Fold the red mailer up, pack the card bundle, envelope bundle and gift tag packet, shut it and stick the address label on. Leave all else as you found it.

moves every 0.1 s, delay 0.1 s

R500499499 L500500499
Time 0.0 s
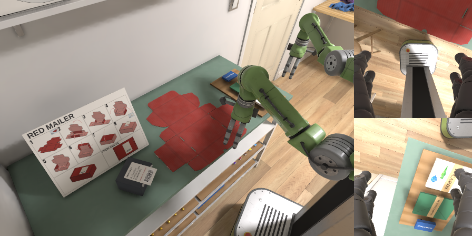C547 R654682511500600500447500415126t518426647i518574647m482574647r482426647e656622434 L556671394500600500553500585126t518574647i518426647m482426647r482574647e600627333

B498504496
B494514484
R501498497 L501499497 B489528470
B485540457
B482549447
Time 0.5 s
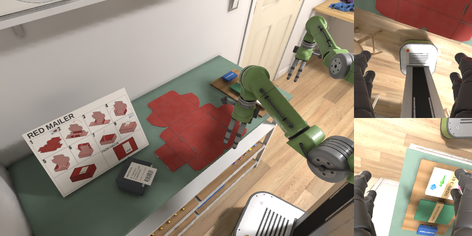C547 R662683503500600499442499419126t518426647i518574647m482574647r482426647e658622427 L557671392500600499558501581126t518574647i518426647m482426647r482574647e598627329

B480554442
B479555441
B481551444
B484544452
B488533463
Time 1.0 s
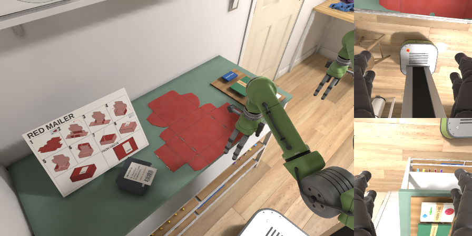C547 R684681465500600500426500433126t518426647i518574647m482574647r482426647e664622394 L558671378500600500574500567126t518574647i518426647m482426647r482574647e585627311

B492520477
L501500503
hold
hold
hold
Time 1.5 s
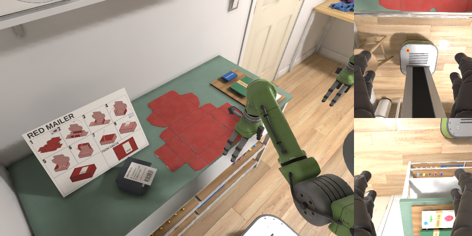C547 R689682456500600500422500437126t518426647i518574647m482574647r482426647e665622383 L558671377500600500578500563126t518574647i518426647m482426647r482574647e579627306

hold
hold
hold
hold
hold
